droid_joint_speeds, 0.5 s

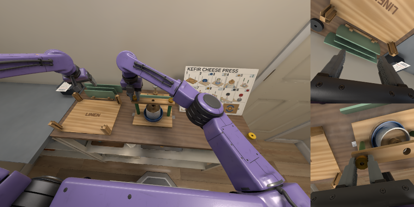R joints 92 -16 105 50 -53 -127 -69, 505 149 179, 0 0 -100, -2 -100 0, 27. L joints 165 40 1 102 -46 -52 53, 553 433 210, 40 14 -91, -35 94 0, 74. Torso joints 753. Base. Camera 126 7 604, 63 5 -78, 8 -100 0

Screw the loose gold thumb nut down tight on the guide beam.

[0.22, 0.03, -0.36, 0.00, 0.27, 0.27, 1.77, 0.81, 0.01, 0.00, 0.00, 0.00, 0.01, -0.01, 0.00, 0.22, -0.003, 0.000, 0.000, 0.000]
